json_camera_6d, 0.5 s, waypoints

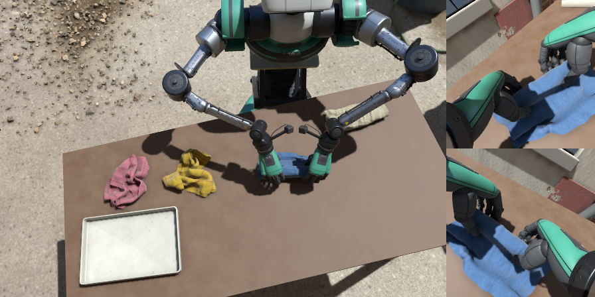R 216 93 1388, 31 35 89, 18 89 -41, 32, tips 16 20 125, 21 68 126, 4 65 126, -13 58 122, -27 57 110. L 316 91 1382, -17 36 92, 16 -91 38, 36, tips 16 -17 125, 20 -70 126, 4 -67 126, -12 -64 122, -28 -61 109. Base. Camera 2154, -7 -42 -91
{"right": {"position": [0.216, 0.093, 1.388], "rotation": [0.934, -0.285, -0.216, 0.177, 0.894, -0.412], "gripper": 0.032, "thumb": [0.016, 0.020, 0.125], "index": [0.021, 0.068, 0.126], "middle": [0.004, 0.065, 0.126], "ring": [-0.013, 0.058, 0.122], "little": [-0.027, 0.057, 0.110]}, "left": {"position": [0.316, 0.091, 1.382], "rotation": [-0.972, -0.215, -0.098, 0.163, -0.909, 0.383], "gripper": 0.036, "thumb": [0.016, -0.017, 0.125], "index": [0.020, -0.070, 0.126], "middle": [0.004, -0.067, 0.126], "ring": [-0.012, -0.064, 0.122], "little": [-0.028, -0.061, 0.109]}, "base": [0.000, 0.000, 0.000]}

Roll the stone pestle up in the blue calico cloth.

{"right": {"position": [0.215, 0.092, 1.380], "rotation": [0.932, -0.251, -0.263, 0.198, 0.957, -0.210], "gripper": 0.017, "thumb": [0.018, 0.055, 0.114], "index": [0.020, 0.047, 0.119], "middle": [0.004, 0.053, 0.121], "ring": [-0.012, 0.057, 0.122], "little": [-0.027, 0.057, 0.110]}, "left": {"position": [0.315, 0.090, 1.374], "rotation": [-0.974, -0.174, -0.145, 0.146, -0.972, 0.186], "gripper": 0.021, "thumb": [0.018, -0.053, 0.115], "index": [0.020, -0.050, 0.120], "middle": [0.004, -0.056, 0.122], "ring": [-0.012, -0.058, 0.120], "little": [-0.028, -0.061, 0.109]}, "base": [0.000, 0.000, 0.000]}
